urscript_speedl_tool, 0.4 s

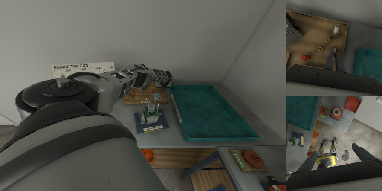R 370 11 -65, 0 100 0, 60 0 -80, 110. L 155 515 654, 0 88 48, 100 0 1, 9. Base. Head 53 42. Camera 551, 0 67 74, 100 0 0

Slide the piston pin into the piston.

speedl(in_tool([0.000, 0.000, 0.000, 0.00, 0.00, 0.00]), a=5) # right
rq_move(0) # right
speedl(in_tool([0.031, -0.024, -0.167, -0.26, -0.16, 0.61]), a=5) # left
rq_move(255) # left
set_base([0.000, 0.000, 0.000])
set_head([0.00, 0.00])
